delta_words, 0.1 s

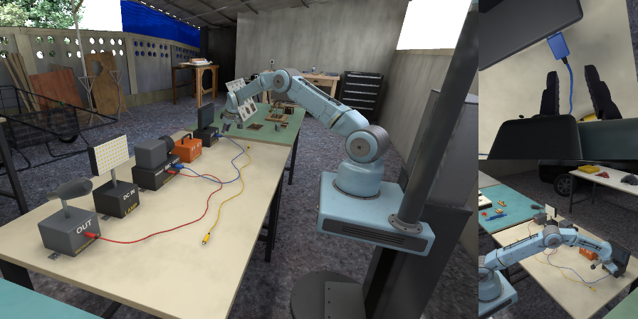R -62 427 1369, -29 94 17, 51 -1 86, 31. Base. Camera 508, 2 40 92, 100 -5 0

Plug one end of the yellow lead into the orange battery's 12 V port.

R right 18 up 1 near 5 cw 9 B500500500
